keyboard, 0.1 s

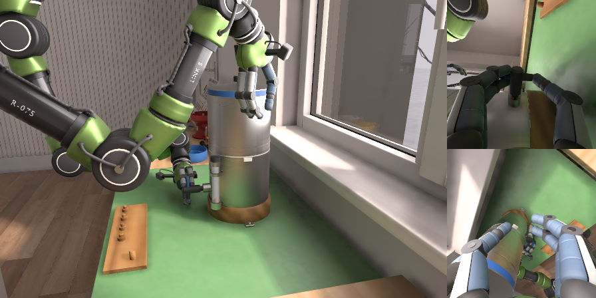R 79 122 690, 15 98 10, -64 17 -75, 32, tips 0 -25 145, 12 24 146, -12 24 147. L -105 386 850, 22 2 -98, -1 100 2, 34, tips 0 26 145, 12 -25 146, -12 -25 146. Base. Camera 452, 0 29 96, 100 1 0

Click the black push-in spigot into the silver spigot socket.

L> d5 w1 x15
